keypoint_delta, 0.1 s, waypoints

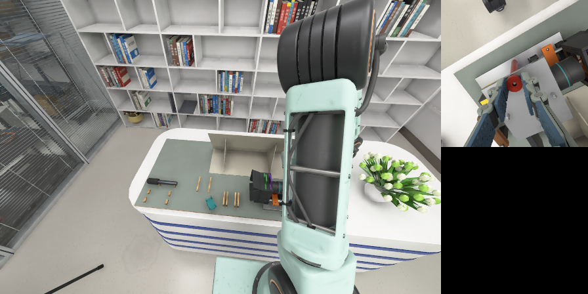R 341 603 339, 0 100 0, -94 0 34, 24. Base. Camera 788, 0 72 70, 100 0 0

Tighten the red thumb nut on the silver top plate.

R499500499490499506512499497 B500500500
